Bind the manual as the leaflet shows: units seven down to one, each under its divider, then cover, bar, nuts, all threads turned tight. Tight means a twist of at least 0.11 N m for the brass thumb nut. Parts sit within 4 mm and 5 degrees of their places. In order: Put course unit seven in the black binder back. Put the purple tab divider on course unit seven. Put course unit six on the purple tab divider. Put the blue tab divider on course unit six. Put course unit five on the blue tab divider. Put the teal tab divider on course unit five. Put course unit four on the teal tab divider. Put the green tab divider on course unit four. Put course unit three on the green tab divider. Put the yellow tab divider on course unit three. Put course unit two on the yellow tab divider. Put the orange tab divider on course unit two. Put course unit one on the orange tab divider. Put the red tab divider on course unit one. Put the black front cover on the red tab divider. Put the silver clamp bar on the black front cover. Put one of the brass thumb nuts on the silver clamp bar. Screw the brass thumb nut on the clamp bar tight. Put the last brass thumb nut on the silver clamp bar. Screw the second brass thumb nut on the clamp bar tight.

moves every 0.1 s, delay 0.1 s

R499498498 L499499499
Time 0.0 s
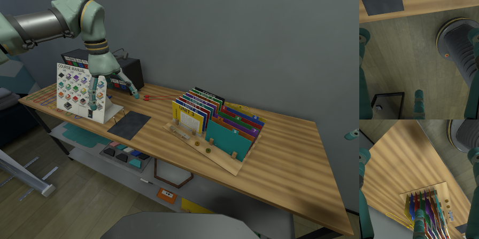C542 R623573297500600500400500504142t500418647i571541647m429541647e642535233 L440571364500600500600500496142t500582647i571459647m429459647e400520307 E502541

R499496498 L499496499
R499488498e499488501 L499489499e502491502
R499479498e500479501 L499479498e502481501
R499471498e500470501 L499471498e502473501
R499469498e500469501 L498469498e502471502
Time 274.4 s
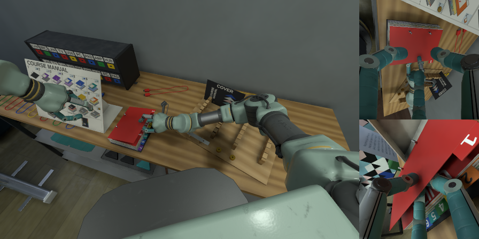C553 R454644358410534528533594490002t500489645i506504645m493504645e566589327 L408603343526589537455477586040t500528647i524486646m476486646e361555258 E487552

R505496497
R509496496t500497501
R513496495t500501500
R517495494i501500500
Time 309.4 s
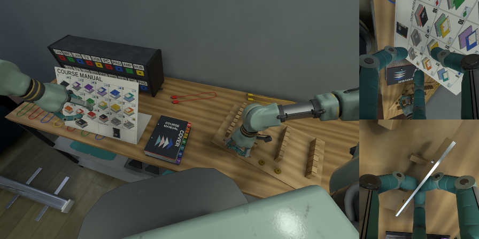C553 R564653326500600500437500423003t500489632i507505632m493505632e620557305 L408603343526589537455477586040t500528647i524486646m476486646e361555258 E487552

R495470500500502501500
R488468501499505502500e496484505
R473473505499512504500
R457479508498518505500
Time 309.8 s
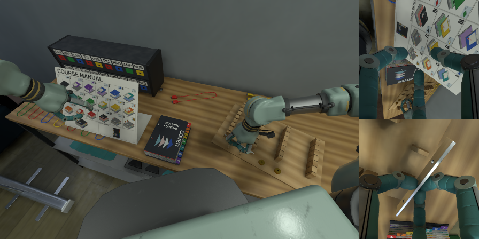C553 R562644326499600500434499425003t500489632i507505632m493505632e621554304 L408603343526589537455477586040t500528647i524486646m476486646e361555259 E487552

R441488511497524507500
R431493514497528508500
R425497515497531510500m505495496
R423498514497532510500
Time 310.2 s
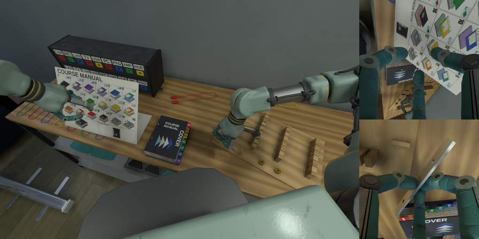C553 R544641331492600498418492444003t500489632i507505632m493505632e612551314 L408603343526589537455477586040t500528647i524486646m476486646e361555258 E487552

R422498514497532510500
R422498514498532510500
R422498514498533510500
R423498514498533511500
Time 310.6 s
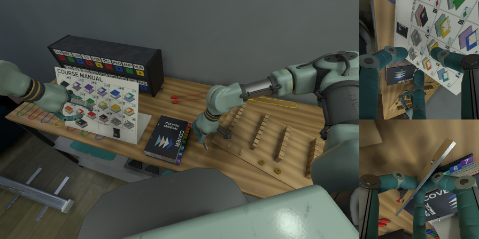C553 R519640336481598500405482476003t500489632i507505632m493505632e596553325 L408603343526589537455477586040t500528647i524486646m476486646e361555258 E487552

R423498513497533511500e442510522
R426499513497531510500
R434500512498528509500
R446503509498523507500
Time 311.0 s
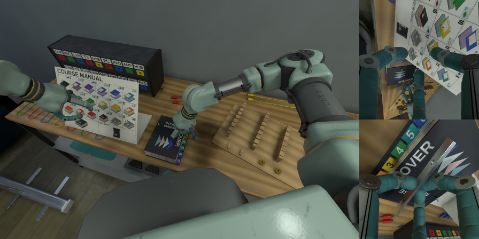C553 R494640341471596506405471511003t500489632i507505632m493505632e578556333 L408603343526589537455477586040t500528647i524486646m476486646e361555258 E487552

R463508505499516505500
R479511503499509504500
R491513501500504502500
R498513500
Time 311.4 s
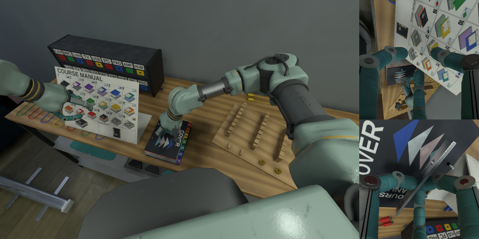C553 R482643343468594510410466528003t500489632i507505632m493505632e567560335 L408603343526589537455477586040t500528647i524486646m476486646e362555258 E487552

R500510499m504494496
R501508499
R501505499
hold
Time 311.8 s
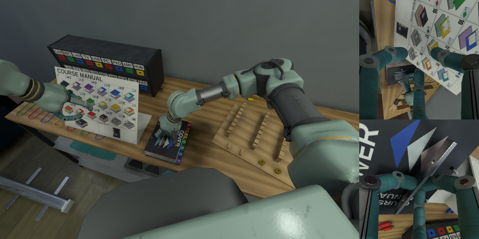C553 R481646343467594510410466528003t500489632i507505632m493504632e566563335 L408603343526589537455477586040t500528647i524486646m476486646e361555258 E487552

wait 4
R502499499
hold
R503499499
hold
hold
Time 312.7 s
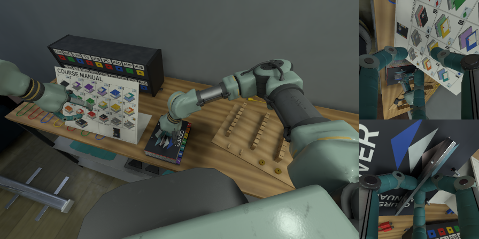C553 R482647343468594510410466528002t500489632i506505631m493504632e566564335 L408603343526589537455477586040t500528647i524486646m476486646e361555258 E487552

hold
hold
Rt500503498i498498498m502497498
R502499499t500499500i499500500m501500500
R502498499t500498500i501501500m499501500
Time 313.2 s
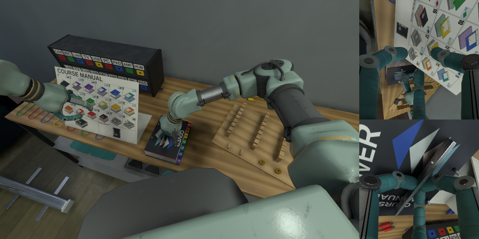C553 R482647343468594510410466528002t500489632i506505631m493505632e566564335 L408603343526589537455477586040t500528647i524486646m476486646e361555258 E487552

R503498499t500497500i503501500m497501500
R503498499t500496500i504502500m496502500
R503498499501501501500t500492500i509504500m492504500
R503497498t500482501i515508501m485508501
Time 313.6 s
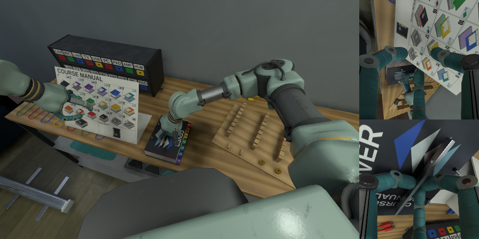C553 R482647343468594510410466528009t500485632i509507632m490506632e566564335 L408603343526589537455477586040t500528647i524486646m476486646e361555258 E487552

Rt500477501i516508501m485509500
R503498498t500479501i512506501
R503499499500500500500t500484501
R503499499t500490501m497501500
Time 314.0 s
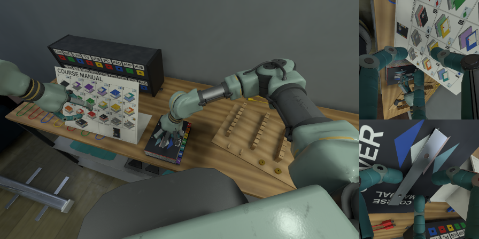C553 R483646343467594511411465529043t500466632i524514633m476514632e567564335 L408603343526589537455477586040t500528647i524486646m476486646e361555258 E487552

R503498498t500494502
R504496498499500499500t500497502
R504493498499500498500t500499502
R503490498498500494500t500501502
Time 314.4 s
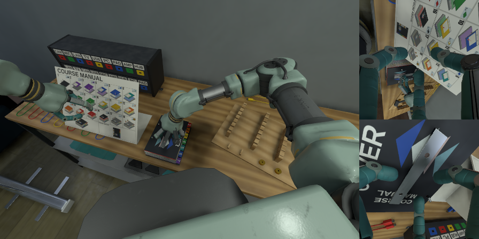C553 R483645343468594510410466529052t500459633i526515633m473515632e567563335 L408603343526589537455477586040t500528647i524486646m476486646e361555258 E487552

R501488499497500491500t500505500
R499487500496500486500t500509499
R497487500495500483500t500508499
R496488500495500482500
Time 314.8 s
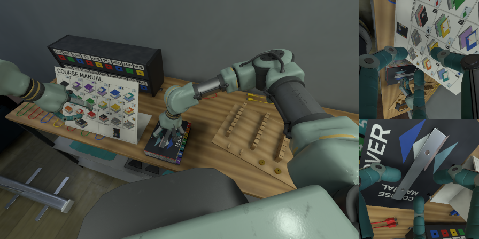C553 R484642343478597507407477530048t500465633i526515633m473515632e563558336 L408603343526589537455477586040t500528647i524486646m476486646e361555258 E487552

R497489500495500483500
R498491500495500486500
R499493500497500490500
R500495499498500494500
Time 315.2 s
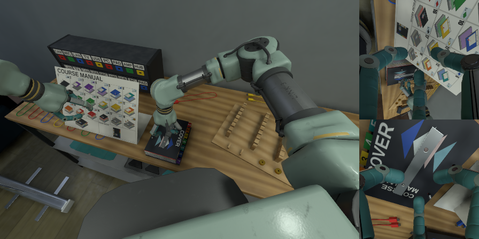C553 R483639343496600502405496531046t500469633i526515633m473515632e551551337 L408603343526589537455477586040t500528647i524486646m476486646e362555258 E487552

hold
hold
hold
hold
R502507499500501500500
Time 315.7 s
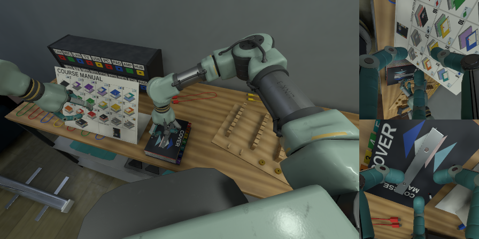C553 R483639343500600500405500531046t500469633i526515633m473515632e547549337 L408603343526589537455477586040t500528647i524486646m476486646e361555258 E487552

R502516499
R503523498500502500500
R503523498500502500500
R503517499
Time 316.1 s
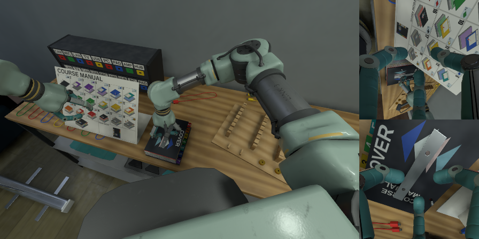C553 R483644343500600500405500532046t500469633i526515633m473515632e547552337 L408603343526589537455477586040t500528647i524486646m476486646e361555258 E487552

hold
hold
hold
hold
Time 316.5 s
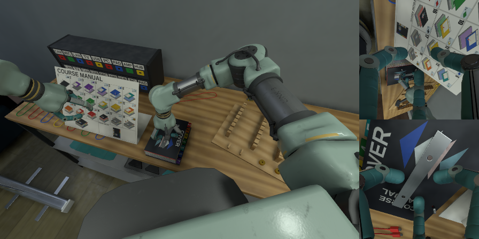C553 R484647343500600500406500533046t500469633i526515633m473515632e546555337 L408603343526589537455477586040t500528647i524486646m476486646e361555258 E487552

hold
R501500499
R501501499
R501502498
R501502498
R501502498500501500500
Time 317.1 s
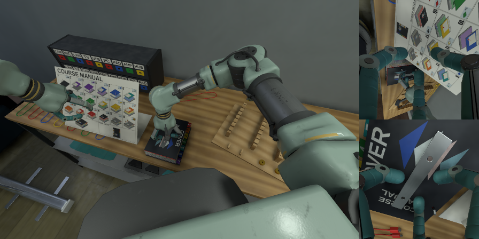C553 R484648343500600500406500533046t500469633i526515633m473515632e546556337 L408603343526589537455477586040t500528647i524486646m476486646e361555258 E487552

R501502499
R501503499
R502503499
R501499499i501500500
hold
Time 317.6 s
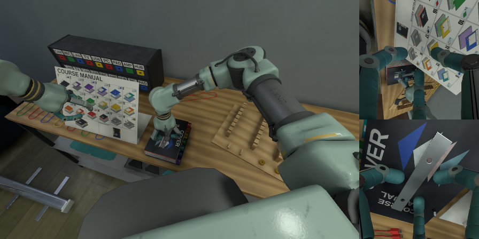C553 R484649343500600500406500534045t500469633i526515632m473515632e546557337 L408603343526589537455477586040t500528647i524486646m476486646e361555258 E487552

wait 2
Ri501501501
hold
Rt500504500i496498501m504498501
R502499499i496498500
Ri496498500m504498500
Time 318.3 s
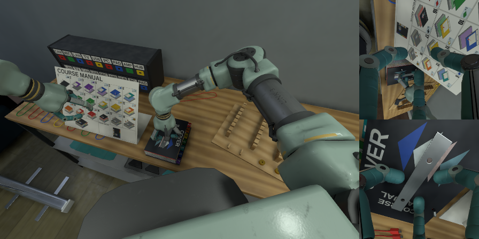C553 R484649342500600500406500534045t500469633i526515633m474515632e546557337 L408603343526589537455477586040t500528647i524486646m476486646e361555258 E487552

Rt500505500i495497500m505497500
Rt500505500
Ri496497500m504497500
Rt500503500i496497500m504497500
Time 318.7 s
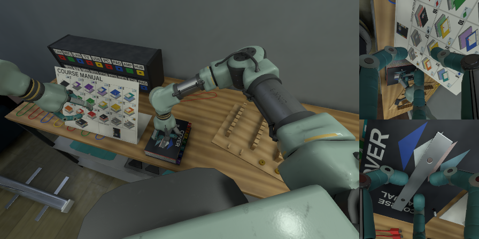C553 R484649342500600500406500534032t500475633i521512633m479512633e546557337 L408603343526589537455477586040t500528647i524486646m476486646e361555258 E487552

Rt500503500i496498500m504498500
Rt500503500i496498500m504498500
R501500500t500498500i499500500m505497500
Ri501500500
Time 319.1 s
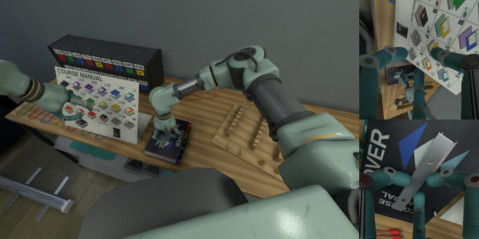C553 R484649342500600500406500534025t500478633i517510633m483510633e546556337 L408603343526589537455477586040t500528647i524486646m476486646e361555258 E487552

R501500499m505497500
Rt500502499i499499499m501499499
Rt500505498i495497498m502498498
Rt500507497i493496496m504497496
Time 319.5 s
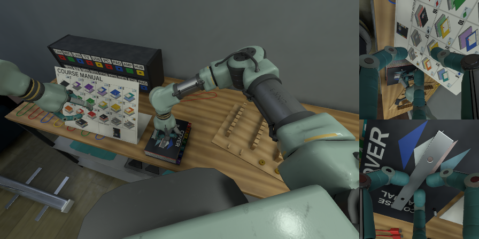C553 R484649343500600500406500534024t500476633i517510633m487508633e546557337 L408603343526589537455477586040t500528647i524486646m476486646e361555258 E487552

Ri493496496m505496496
Rt500505498i498497498m503496497
Ri500496499
Rm501495499
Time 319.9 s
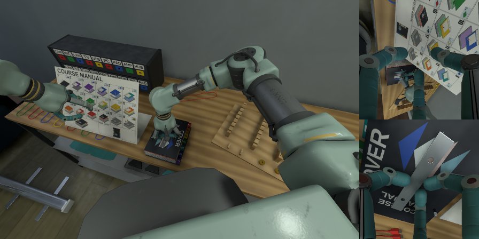C553 R484649342500600500406500534018t500478632i512509631m489509631e546557337 L408603343526589537455477586040t500528647i524486646m476486646e361555258 E487552

R501500500t500506497i500495499m501494498
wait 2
R501499499
R501498499
R501496499
R501493499
R501489499
